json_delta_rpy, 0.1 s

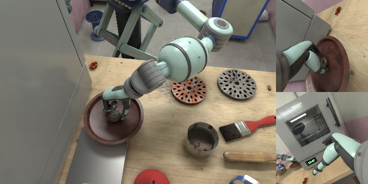R 447 -85 224, 5 93 -36, 96 5 27, 96, tips 15 -12 123, 21 106 124, 4 106 125, -13 107 122. L 532 479 67, 38 14 -91, -35 94 0, 27, tips 16 -17 124, 16 -74 125, 7 -45 63, -10 -42 56. Camera 685 761 650, -39 -41 -83, -70 72 -2

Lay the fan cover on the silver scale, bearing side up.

{"left": {"position": {"x": 18.0, "y": 9.8, "z": 0.5}, "rotation": {"roll": 0.0, "pitch": -0.2, "yaw": 1.3}, "grip": 0.12, "thumb": {"thumb_x": -0.8, "thumb_y": -1.0, "thumb_z": -0.9}, "ring": {"ring_x": 0.0, "ring_y": -1.0, "ring_z": -0.9}}}
